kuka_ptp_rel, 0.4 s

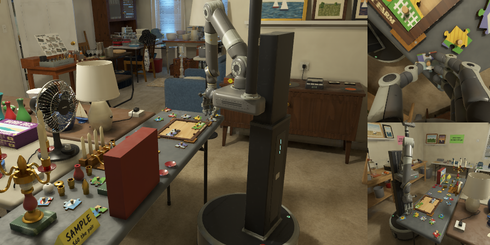R joints 17 40 -15 127 30 19 -44, 410 -208 55, 0 0 -100, 92 -40 0, 24, tips 0 -25 176, 30 22 178, 0 23 178, -30 22 178. Torso joints 779. Base. Camera -743 1473 722, 60 -72 -34, -77 -63 -2

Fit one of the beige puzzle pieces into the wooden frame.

PTP_REL {A1 1.82, A2 2.39, A3 2.11, A4 -0.82, A5 1.52, A6 -2.34, A7 -0.39}
GRIP(17.3)
SET_thumb({thumb_x 0.0, thumb_y 2.8, thumb_z -0.7})
SET_index({index_x 0.0, index_y -3.0, index_z -0.6})
SET_middle({middle_x 0.0, middle_y -3.3, middle_z -1.0})
SET_ring({ring_x 0.0, ring_y -2.8, ring_z -0.7})
